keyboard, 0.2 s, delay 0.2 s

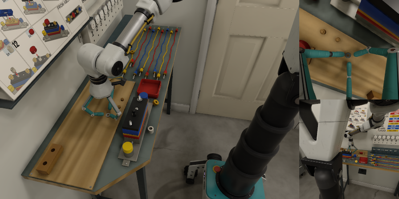R -186 668 550, 0 100 0, -23 0 -97, 31, tips 0 -22 168, 19 11 168, -19 11 168. Base. Camera 663, -2 72 69, 100 3 0

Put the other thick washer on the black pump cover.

> f5
